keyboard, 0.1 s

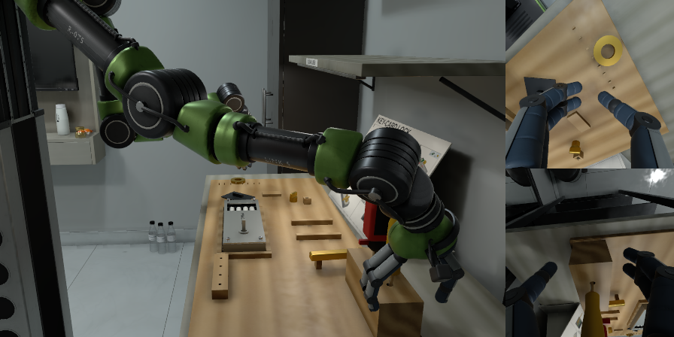R 230 358 567, -1 97 25, -100 0 -5, 90, tips 0 -54 146, 12 53 147, -12 53 147. L -25 369 1373, 0 100 1, 61 -1 79, 21, tips 0 20 145, 12 -19 146, -12 -19 146. Base. Camera 465, 0 27 96, 100 0 0

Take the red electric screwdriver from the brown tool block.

R> x1 L> x1
